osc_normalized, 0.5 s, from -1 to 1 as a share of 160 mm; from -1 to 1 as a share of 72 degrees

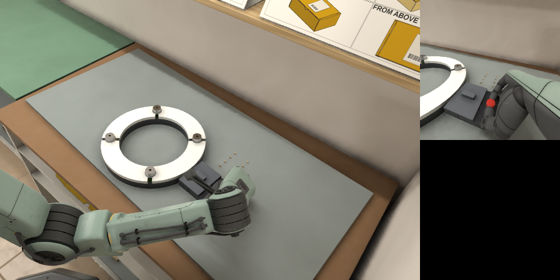R 575 -241 787, 0 47 -88, 100 1 1, 7, tips 23 37 128, 24 73 130, 8 54 76, -14 51 67. Base. Camera 168 -549 1510, 53 45 -72, 68 -73 5

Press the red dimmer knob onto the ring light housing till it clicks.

[0.000, -0.001, -0.037, 0.000, 0.000, 0.000, 1.00, 0.000, 0.000, 0.000, 0.000, 0.000, 0.000, 0.000, 0.000, 0.000, 0.000, 0.000, 0.000, 0.000, 0.000, 0.000]
